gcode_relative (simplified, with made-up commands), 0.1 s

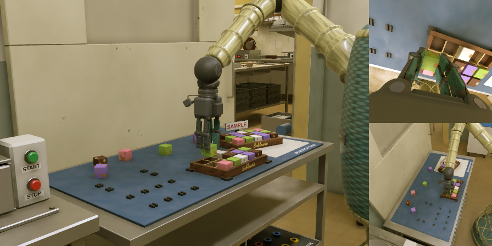R 556 -240 112, 1 0 -100, -55 -84 -1, 35. Camera 444 1023 427, 14 -97 -19, -99 -14 -2

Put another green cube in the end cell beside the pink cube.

G91 G1 X-3.2 Y-0.7 Z-2.1 A-0.1 B-0.1 C-0.4 S33.5
